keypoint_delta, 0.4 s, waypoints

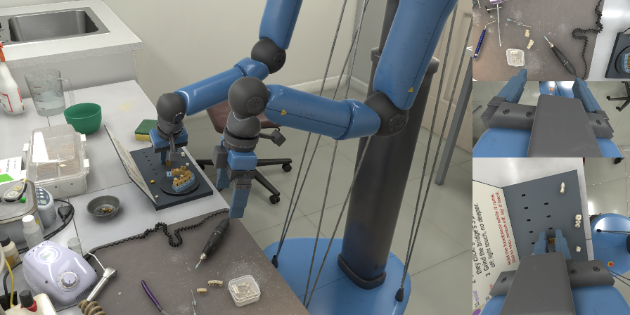R -206 677 1077, -18 90 39, 90 0 43, 19. L -17 552 725, -17 98 -5, -27 0 96, 94. Base. Camera 716, 0 53 85, 100 1 0

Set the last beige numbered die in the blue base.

R500502500508500504492500496 L499500500501500500502500500 B500500500
